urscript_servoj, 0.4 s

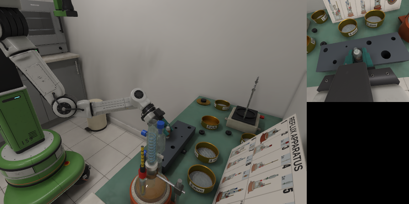R joints -16 21 -39 74 -36 -63 68, 896 294 78, 82 -3 -57, -3 -100 0, 28. Torso joints 506. Base. Camera 1154 -251 553, -47 75 -47, 84 54 2
servoj([-0.2818, 0.3648, -0.6804, 1.2965, -0.6354, -1.0976, 1.1806])
rq_move(179)
set_torso([0.506])
set_base([0.000, 0.000, 0.0000])

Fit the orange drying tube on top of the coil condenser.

servoj([-0.2830, 0.3830, -0.6577, 1.4563, -0.5772, -1.2275, 1.0524])
rq_move(255)
